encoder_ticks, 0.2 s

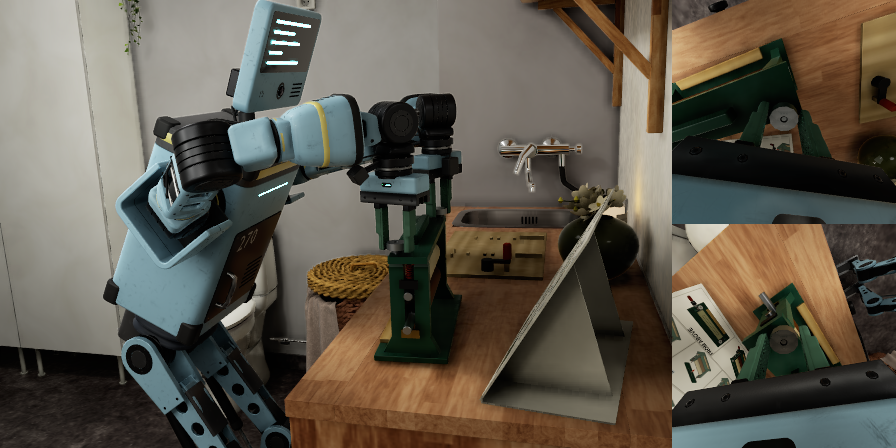R joints 151 49 -113 91 -67 94 147, 521 -314 1097, 0 1 -100, -95 31 0, 39. L joints 129 3 -80 65 -83 105 -146, 546 -12 1096, 0 0 -100, 49 87 0, 39. Torso joints 412. Base. Camera 775 -1418 1381, -30 93 -21, 95 30 -6
3770,2603,758,3087,1284,3114,3717,39,3511,2083,1139,2783,1102,3239,387,39,412,0,0,2048

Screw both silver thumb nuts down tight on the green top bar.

3741,2609,795,3086,1266,3131,3417,39,3517,2084,1120,2785,1116,3227,694,39,414,0,0,2048
